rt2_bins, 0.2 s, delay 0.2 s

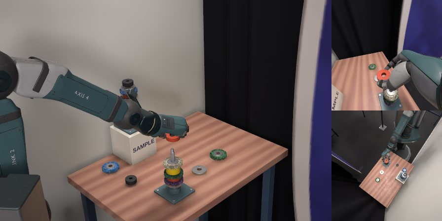R 444 -289 187, 63 9 -77, 15 -99 0, 23, tips 15 20 124, 15 71 125, 6 45 63. Base. Camera -677 -455 847, 88 14 -46, 13 -99 -6

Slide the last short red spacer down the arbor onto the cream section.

0 126 129 127 128 128 128 235 128 128 128 128 128 128 128 128 128 128 128 128
